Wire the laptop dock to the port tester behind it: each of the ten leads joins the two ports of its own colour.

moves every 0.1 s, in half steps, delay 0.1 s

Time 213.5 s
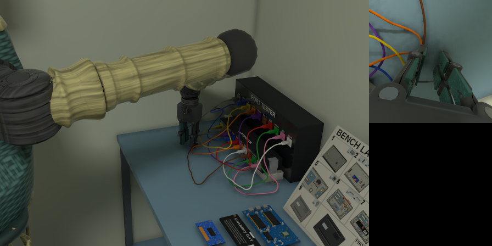C526 R510704626500600499412500548024e532585526

R519508489
R506512492
R500510497
hold
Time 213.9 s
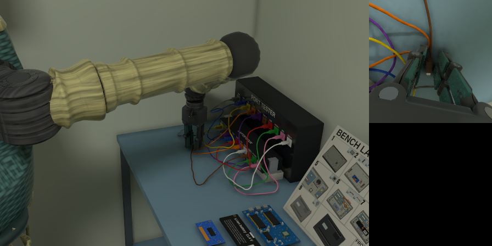C526 R514706624500600499412500548024e533586524

R497500500
hold
hold
hold
R500500500500494500500
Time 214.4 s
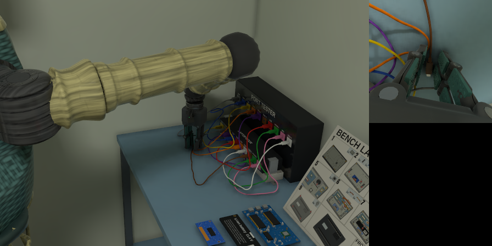C526 R514706624500600499412501548024e533586524

R500500500500488500500
R500500500500482500500
R500500500500480500500
R500500500500482500500
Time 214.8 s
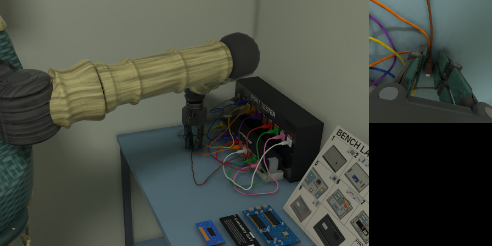C526 R514706624500600499409500541024e533587524

R502500501500486500500
R500500500500492500500
R500500500
hold
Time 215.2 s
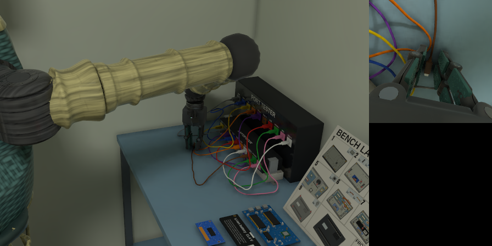C526 R514706624500600499405500531024e533587523

hold
R500500500500496500500
R501500498502492501500
R503500500502490501500
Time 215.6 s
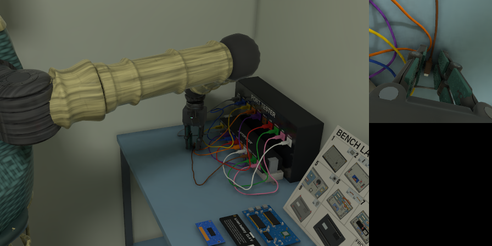C526 R515706624500600499404500529024e534587523

R502500501500492500500
hold
R500500500500498500500
hold
